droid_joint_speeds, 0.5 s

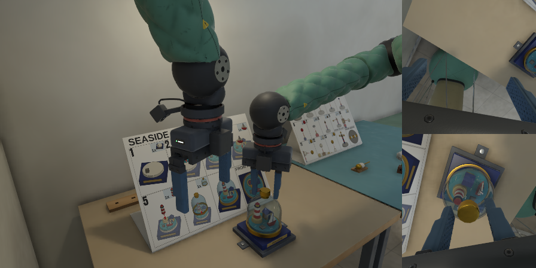R joints 72 67 -95 136 -111 81 147, 501 -275 136, 0 0 -100, -97 -25 0, 42. L joints 135 1 -140 128 -65 31 -88, 512 -48 249, 0 0 -100, 0 -100 0, 110. Torso joints 821. Camera 254 270 490, 60 -73 -32, -78 -63 -4

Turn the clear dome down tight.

[0.13, 0.00, -0.14, 0.00, 0.02, -0.05, -2.07, 0.61, 0.00, 0.00, 0.00, 0.00, 0.00, 0.00, 0.00, 0.00, -0.001]
